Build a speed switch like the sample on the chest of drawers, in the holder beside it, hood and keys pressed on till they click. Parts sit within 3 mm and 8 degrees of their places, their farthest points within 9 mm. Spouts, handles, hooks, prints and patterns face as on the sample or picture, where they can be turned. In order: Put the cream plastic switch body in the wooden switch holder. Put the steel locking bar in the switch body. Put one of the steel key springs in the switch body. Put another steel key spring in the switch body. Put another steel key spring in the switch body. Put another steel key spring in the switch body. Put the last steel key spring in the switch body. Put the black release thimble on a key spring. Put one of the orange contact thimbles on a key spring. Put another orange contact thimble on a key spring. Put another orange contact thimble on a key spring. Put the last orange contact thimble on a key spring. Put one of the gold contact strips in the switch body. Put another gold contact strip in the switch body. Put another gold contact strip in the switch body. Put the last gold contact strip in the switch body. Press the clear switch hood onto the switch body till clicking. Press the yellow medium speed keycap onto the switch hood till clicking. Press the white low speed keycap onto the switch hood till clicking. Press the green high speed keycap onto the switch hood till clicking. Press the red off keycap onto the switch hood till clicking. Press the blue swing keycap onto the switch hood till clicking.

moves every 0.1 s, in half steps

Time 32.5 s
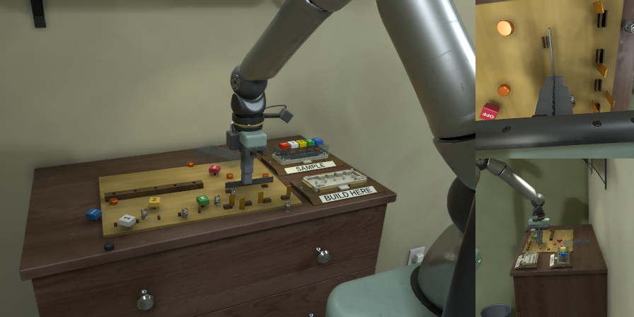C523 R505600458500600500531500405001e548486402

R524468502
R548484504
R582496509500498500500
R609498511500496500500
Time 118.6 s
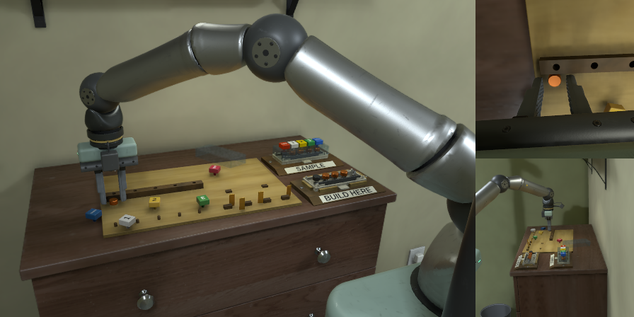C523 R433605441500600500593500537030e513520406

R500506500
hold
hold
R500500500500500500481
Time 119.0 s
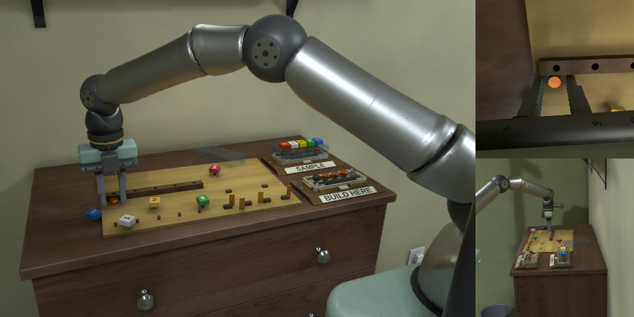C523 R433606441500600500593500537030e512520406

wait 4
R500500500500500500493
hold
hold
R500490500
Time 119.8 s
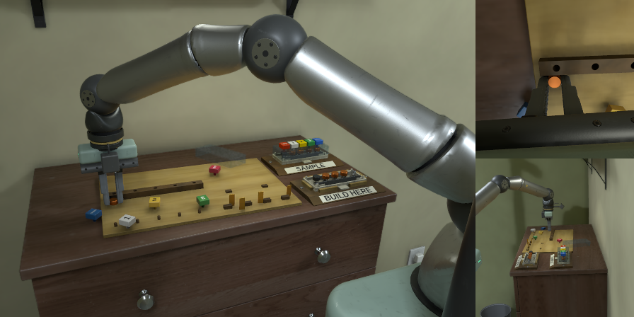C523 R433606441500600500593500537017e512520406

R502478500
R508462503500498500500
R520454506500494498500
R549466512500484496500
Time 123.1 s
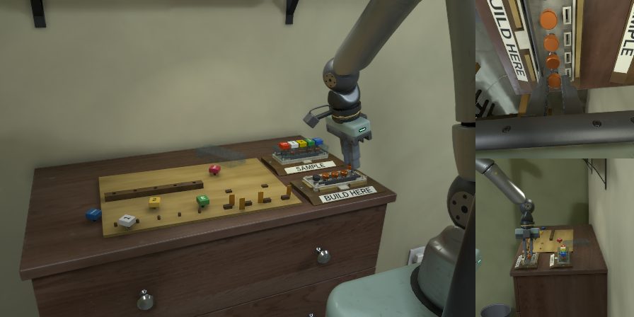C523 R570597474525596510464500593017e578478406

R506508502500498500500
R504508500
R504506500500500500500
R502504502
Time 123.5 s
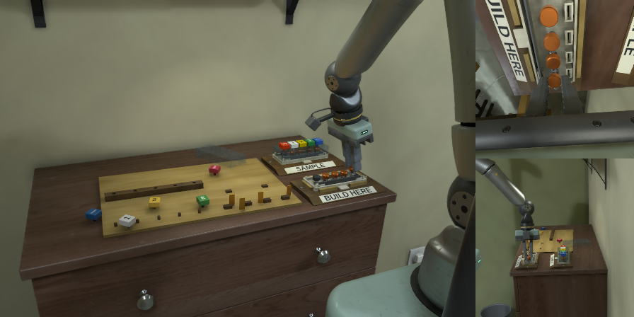C523 R571599474525596510463500593017e577479407

R502502502
R504500500
R504500500
R502502500
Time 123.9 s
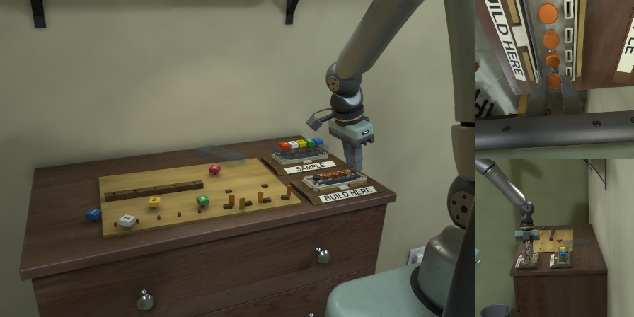C523 R571599474525596510463500593017e578479407

R500506500
R500506500
hold
hold
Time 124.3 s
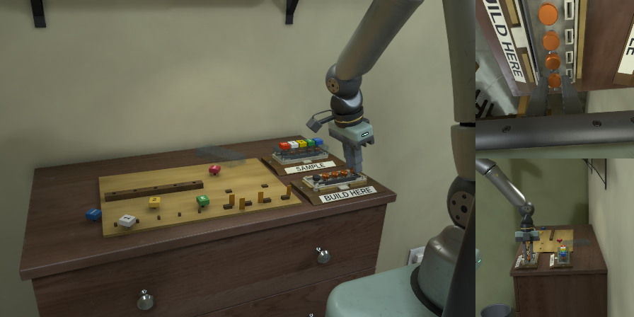C523 R572600474525596510463500593017e577479408

R500502500495500510500
R498504500490500521500
R500504500490500527500
R500502500492500525510
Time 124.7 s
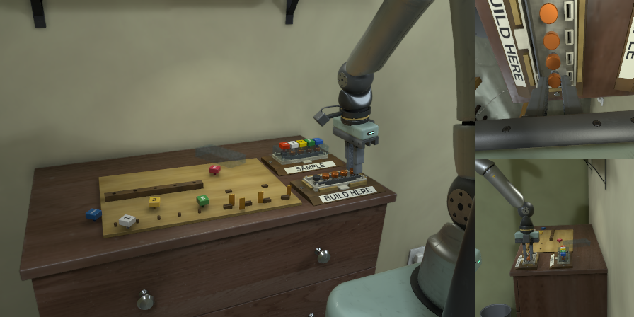C523 R571601474510599504463500593017e581479409

R500500502495500516506
R500500502498500506500
hold
hold
hold
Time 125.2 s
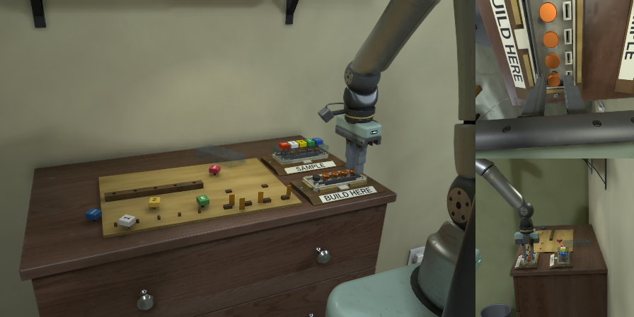C523 R571601474506600502463500593023e583479410

R500492500
R498484498500502500500
R490474495500510502500
R479472490502522502500
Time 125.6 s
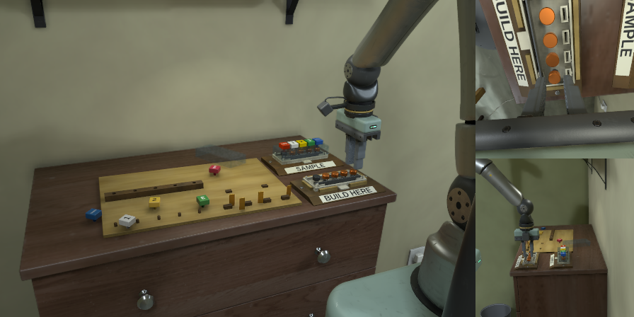C523 R570596474505600502469500595023e584478407

R460480479502544502500
R442492469502562502500
R431500466502574504500
R425500464502582504500
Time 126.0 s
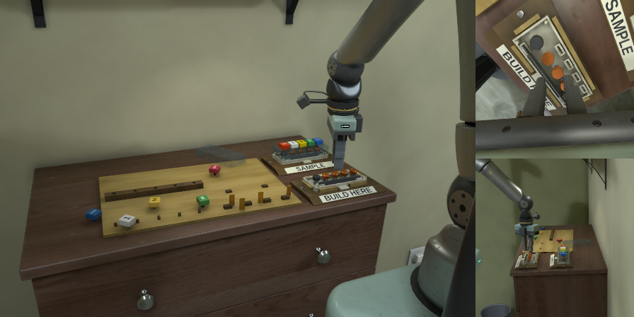C523 R557595467504600502517498598023e580477402

R423500459502584504500
R423500459502584504500
R423500461500584504500
R425500464500582504500
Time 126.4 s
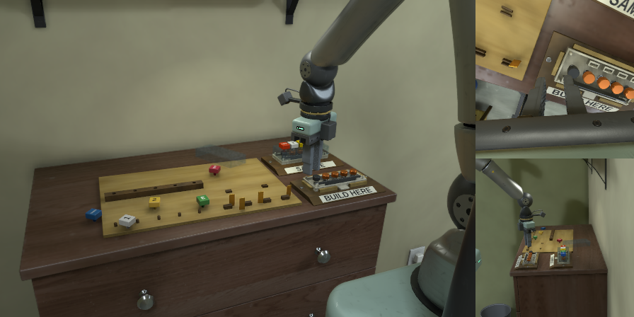C523 R540595458502600501573498569023e575477399

R433502466500574504500
R442500471500564504500
R461500481500542504500
R481500490500522502500
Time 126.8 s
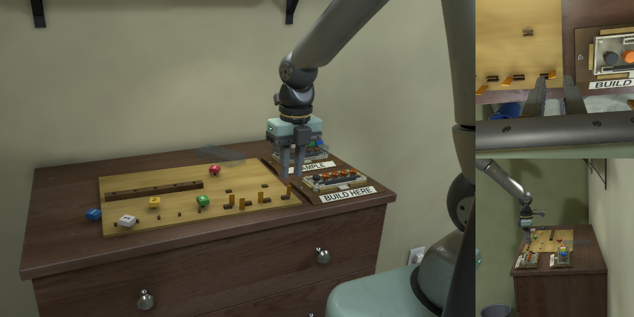C523 R529595453500600501594500535023e571477398

R494500498
hold
hold
hold
R500510500500482500500
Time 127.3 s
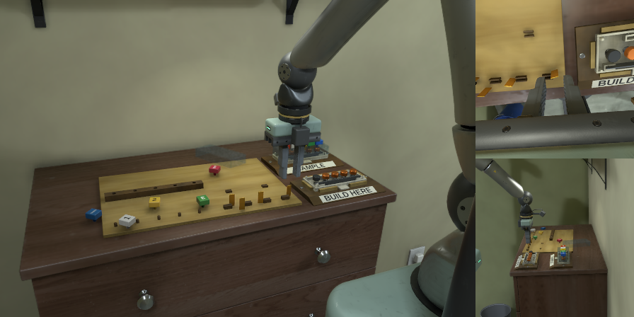C523 R528595453500600501594500535023e571477398

R498520500500464500500
R498526500500468500500
R500530498500480500500
R500524498500490500500
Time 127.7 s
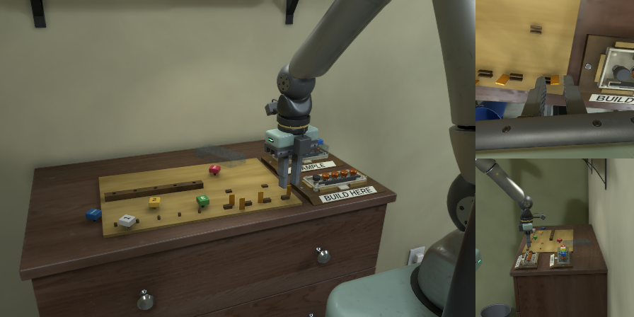C523 R528601452500600500585500553023e569478401

R500514500500498500487
R500506500
R500502500500500500500
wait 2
R500502500500500500497
R500502500500500500506
hold
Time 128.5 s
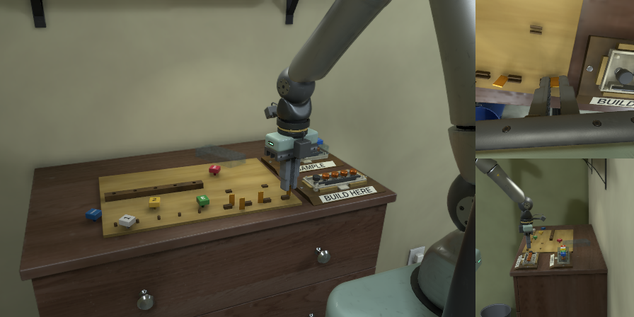C523 R528602452500600500584500553011e568479403

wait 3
R500492500
R502482502
R509464507500502500500
R523454516500504500500
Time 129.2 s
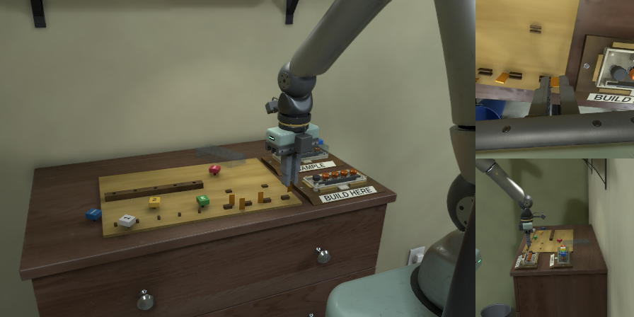C523 R529598453500600500585500553011e570478400

R549464532500506500500
R574482548500510500500
R589492562500512500500
R599498566500512500500
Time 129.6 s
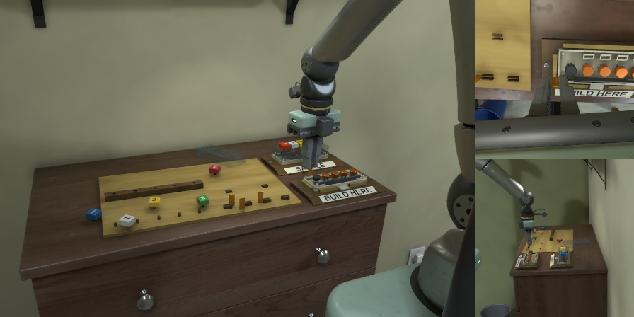C523 R544592463500600500588500547011e576477400

R601502567500514498500
R597502562500514498500
R580510551500510500500
R559518539500506500500
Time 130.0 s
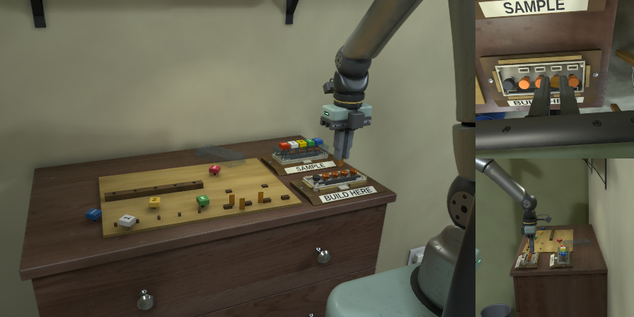C523 R564593476500600500592500538011e579479407

R530518523502504498500
R511512509
R502506500
hold
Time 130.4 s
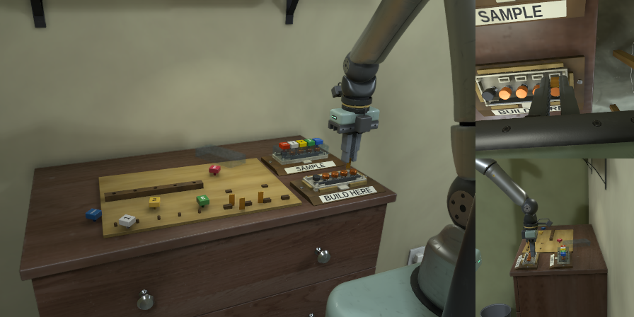C523 R569596479500600501593499537011e579480410

hold
hold
R500502500
R500504500498502500500
R500506500
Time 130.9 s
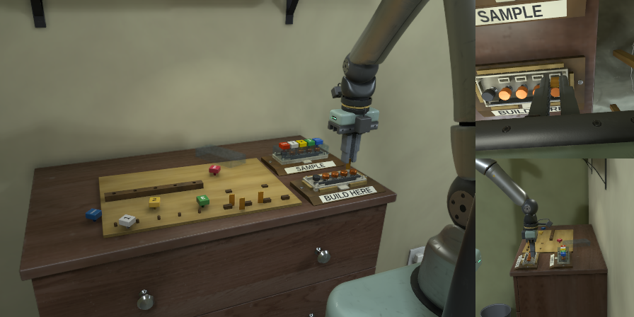C523 R569597479501600500593499536011e579480411

R500508500
R500510500
R500510500
R500510500e492504503
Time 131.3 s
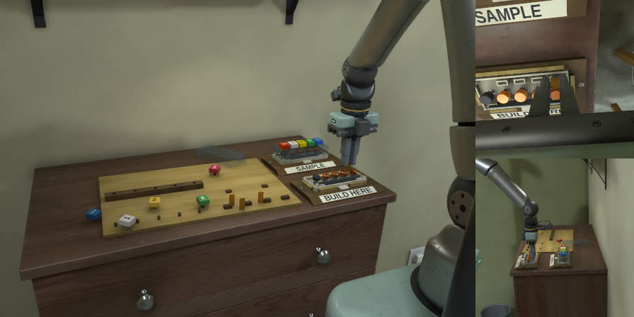C523 R569599479501600500593500536011e579481412

R500512500
R500510500
hold
R500500500
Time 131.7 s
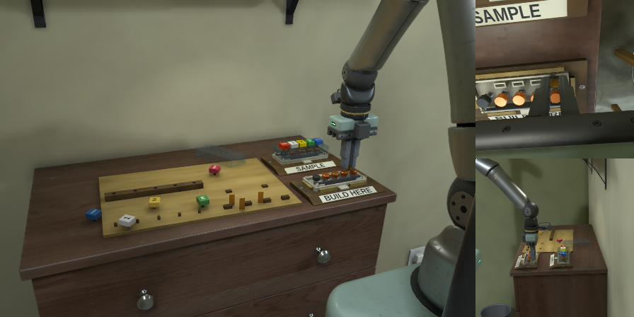C523 R569600479501600500593500536011e578481413

hold
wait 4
R500500500500500500510
R500500500500500500504
hold
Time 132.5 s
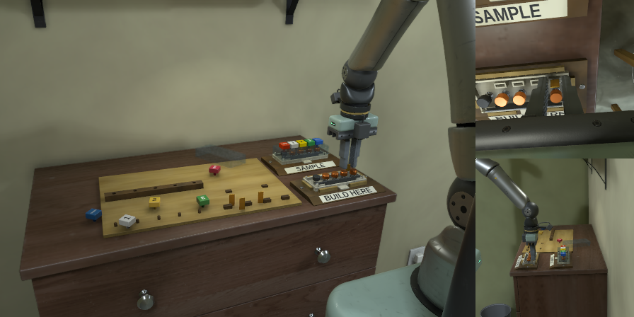C523 R569600479501600500593500536015e578481413

hold
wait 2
R500492500
R500484498
R494476496
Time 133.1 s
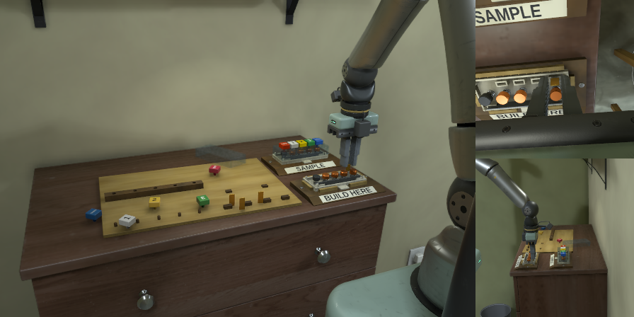C523 R569598479501600500593500536015e578481411

R483472491
R456482474500502500500
R429494456500504500507
R412500444500504500500
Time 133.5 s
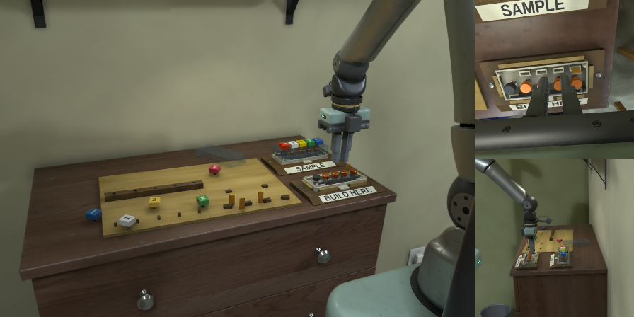C523 R559595474501600500594499535022e577479406

R401500437500504500500
R397500435500506500500
R397500435500506502500
R397500435500504502500
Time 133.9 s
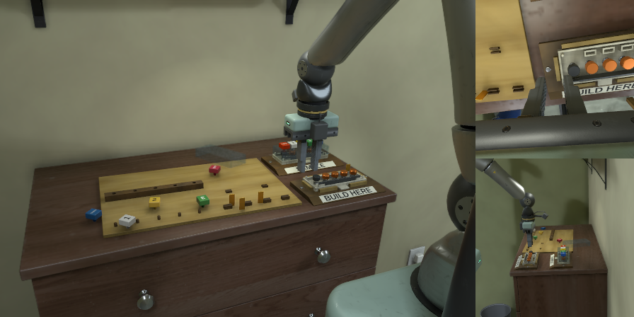C523 R537595459500600500595499531022e572478400

R397500435500504502500
R397500437500504500500
R399500437500506500500
R407500442
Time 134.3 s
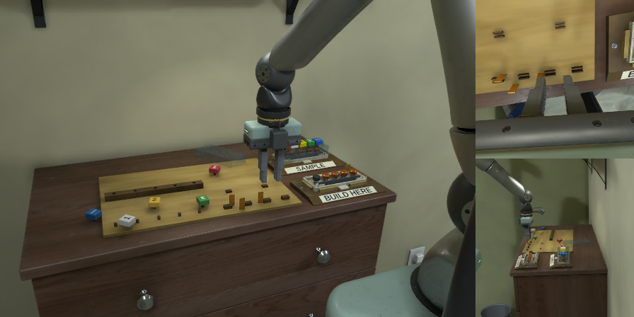C523 R514595445501600501596499527022e565478397

R422500449498504502500
R449500468
R473500484
R490500495
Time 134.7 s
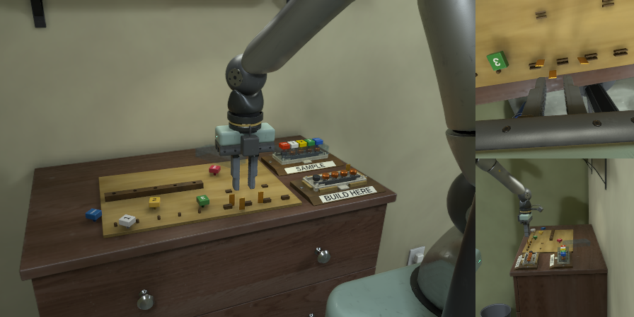C523 R502595437500600500597500525022e560480397

hold
hold
R500510500500498500500
R500520500
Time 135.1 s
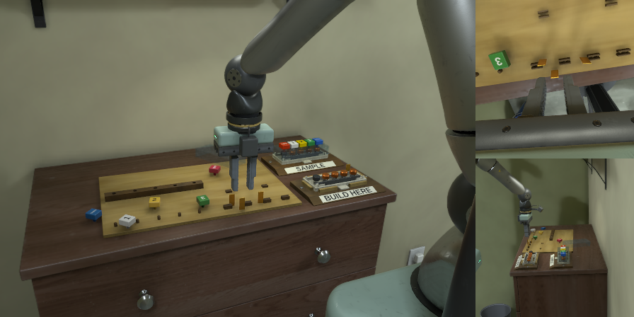C523 R502595437500600500597500526022e560480397

R500528500500498500500
R500528500500498500500
R500522500
R500516500
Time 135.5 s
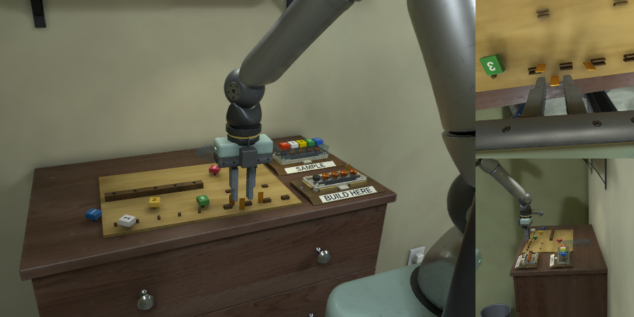C523 R502601437500600500596500527022e557482399

hold
R500502500
R500500500500500500487
hold
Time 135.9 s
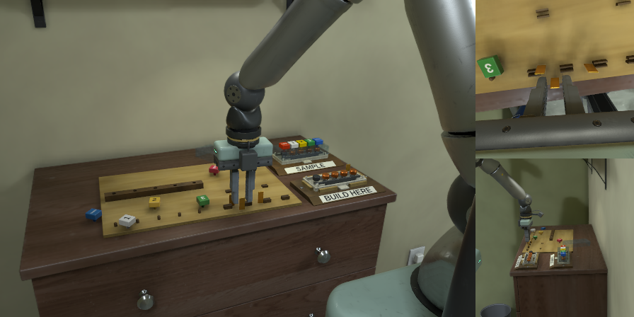C523 R502602437500600500596500527011e556482400

hold
hold
R500500500500500500497
R500500500500500500506
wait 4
R500490500
R500478500
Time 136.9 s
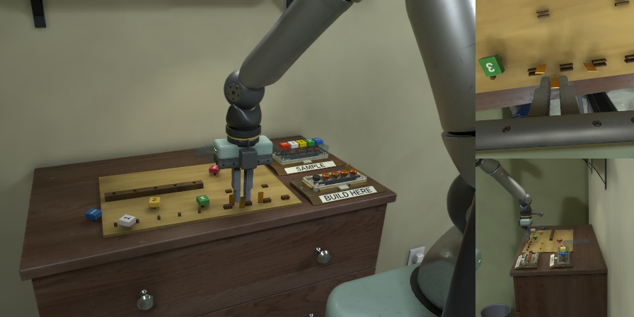C523 R502601437500600500596500527011e557482399

R500460500
R504450502
R521460514500498500500
R542478528
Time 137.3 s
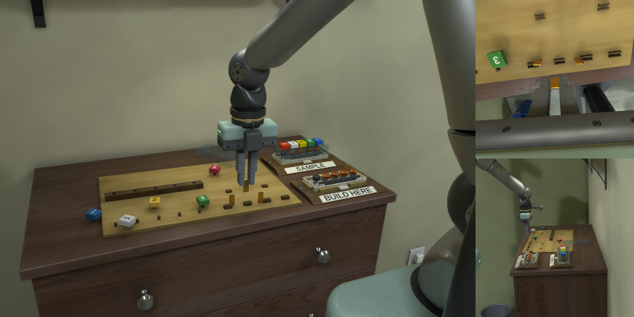C523 R505592439500600500596500528011e562479396

R570490546500496500500
R591498560
R603500567500496500500
R605500569500496498500
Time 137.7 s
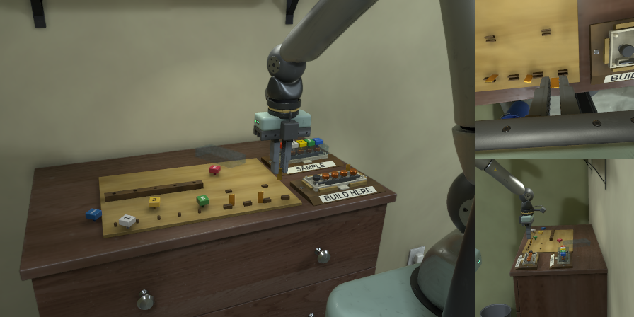C523 R525591453499600500595501531011e569477397

R605500567500494498500
R605500569
R605502569500496500500
R603504567500496500500
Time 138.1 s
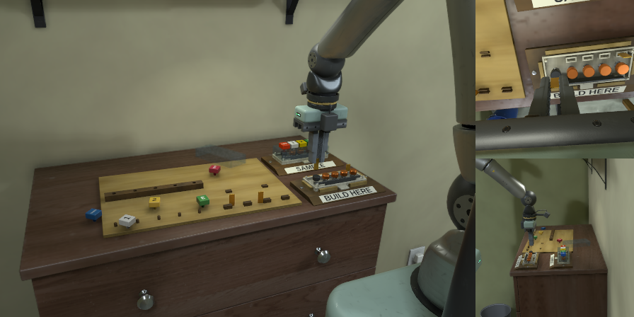C523 R548591468500600499594501534011e575477401

R591514560502496498500
R574524548502496498500
R546524530
R521518514
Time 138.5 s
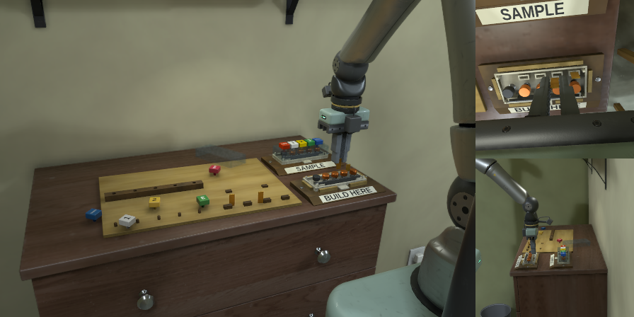C523 R562596477500600500593500536011e577480408

R506508504500500500500
hold
hold
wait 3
R500502500
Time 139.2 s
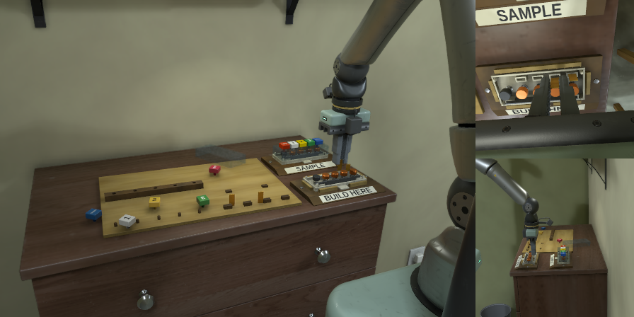C523 R562596477500600500593500536011e577480409

R500506500
R500508500
R500510500
R500510500
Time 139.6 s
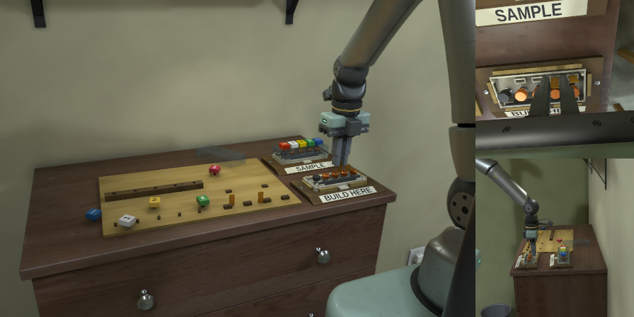C523 R563598477500600500593500536011e577480410

R500510500
R500510500
R500510500
R500506500
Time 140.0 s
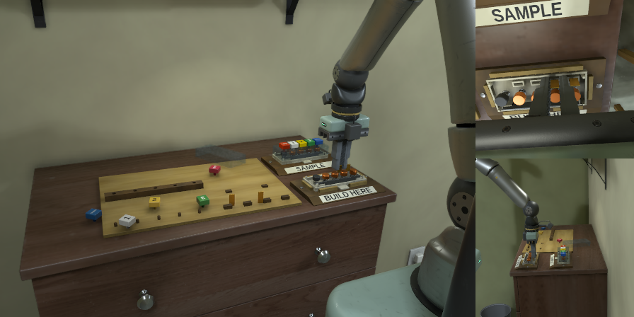C523 R563600477500600500593500536011e576481411

hold
R500502500
hold
R500502500500498500510
R500502500500498500504
hold
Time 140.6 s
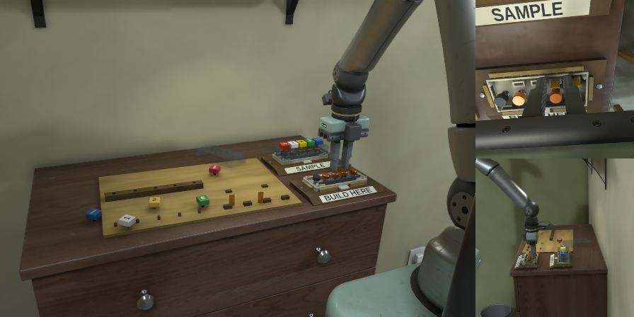C523 R563601477500600500593500537015e576481412

hold
hold
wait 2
R500490500
R498480498
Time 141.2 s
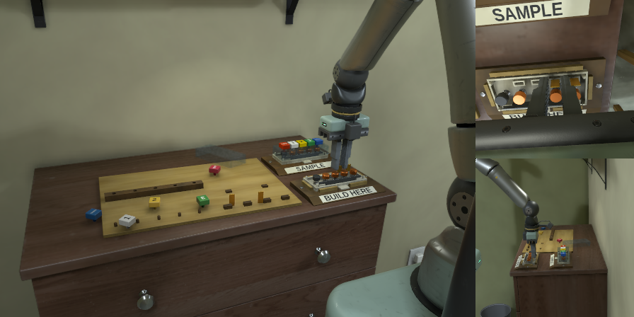C523 R563599477500600500593500537015e576481411

R490472495500502500500
R475472488
R444482469500504500500
R414494453500506500507
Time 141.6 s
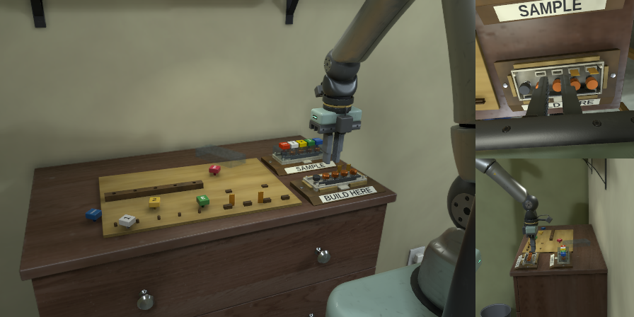C523 R553595472500600500594500535015e576479406

R394500443500506500500
R387502438500508500500
R383500436500508500500
R381500436500508500500
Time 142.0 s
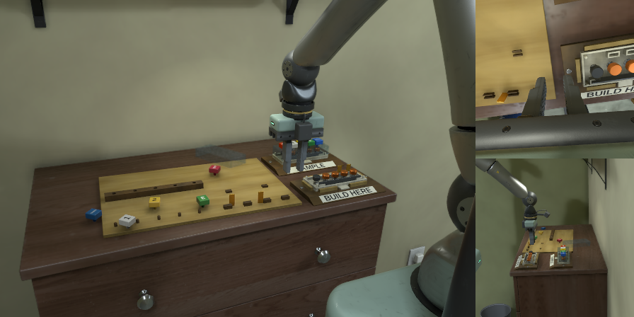C523 R528595458500600500596500529022e570479401

R383500436500508500500
R383500438500508502500
R391500441500508502500
R404500448500506500500
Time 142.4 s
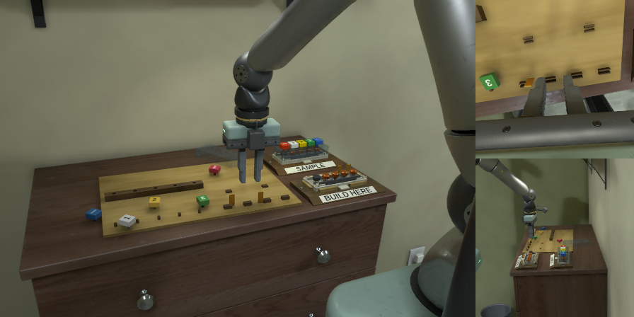C523 R503595445500600501597500523022e560480399

R435500464
R465500483498502502500
R488500495
hold
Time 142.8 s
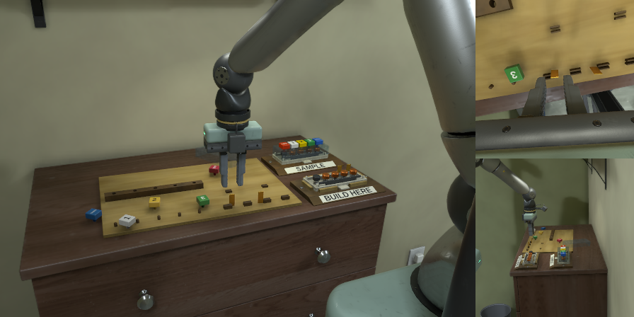C523 R496595441500600500598500522022e556482399

R500500500
hold
R500502500
R500510500
R500518500500498500500
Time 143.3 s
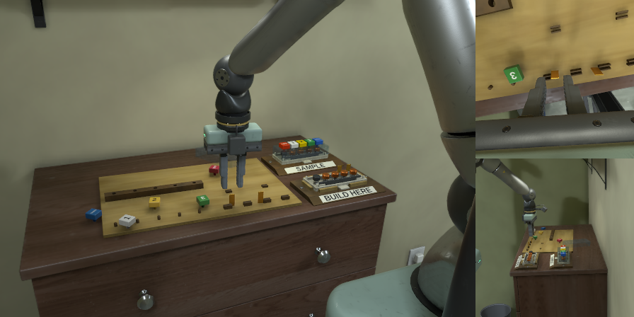C523 R496596441500600500597500522022e555482400

R500526500
R500530500500498500500
R500524500
R500516500
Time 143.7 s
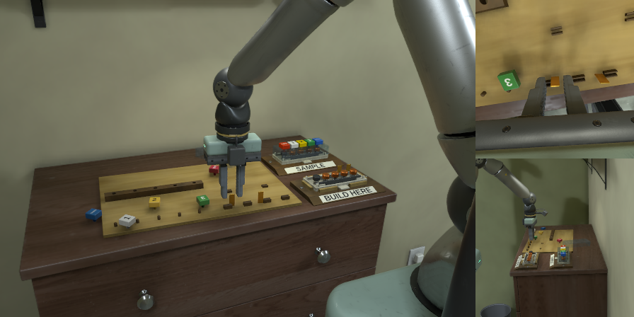C523 R496602441500600500597500523022e553484402

hold
hold
R502500500500500500487
hold
